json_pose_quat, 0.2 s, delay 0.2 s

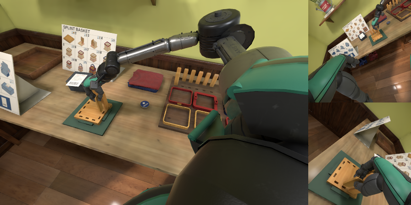R 553 -168 138, 3 2 -100, 85 53 4, 3, tips 15 36 124, 24 54 125, 7 54 125, -10 42 56, -22 41 51. L 361 457 487, 0 1 -100, -66 75 1, 96, tips 15 12 123, 21 -106 124, 4 -106 125, -13 -107 122, -28 -104 102. Base. Head -44 45. Camera 85 -56 566, 47 -49 -73, -69 -72 4
{"right": {"position": [0.553, -0.168, 0.138], "rotation": [0.011, 0.486, 0.874, 0.017], "gripper": 0.003, "thumb": [0.015, 0.036, 0.124], "index": [0.024, 0.054, 0.125], "middle": [0.007, 0.054, 0.125], "ring": [-0.010, 0.042, 0.056], "little": [-0.022, 0.041, 0.051]}, "left": {"position": [0.361, 0.457, 0.487], "rotation": [0.001, -0.351, 0.936, 0.005], "gripper": 0.096, "thumb": [0.015, 0.012, 0.123], "index": [0.021, -0.106, 0.124], "middle": [0.004, -0.106, 0.125], "ring": [-0.013, -0.107, 0.122], "little": [-0.028, -0.104, 0.102]}, "base": [0.000, 0.000, 0.000], "head": [-0.765, 0.778]}

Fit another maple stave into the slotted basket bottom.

{"right": {"position": [0.553, -0.169, 0.131], "rotation": [0.006, 0.499, 0.866, -0.002], "gripper": 0.000, "thumb": [0.017, 0.051, 0.119], "index": [0.022, 0.047, 0.122], "middle": [0.006, 0.047, 0.121], "ring": [-0.011, 0.042, 0.057], "little": [-0.021, 0.041, 0.051]}}
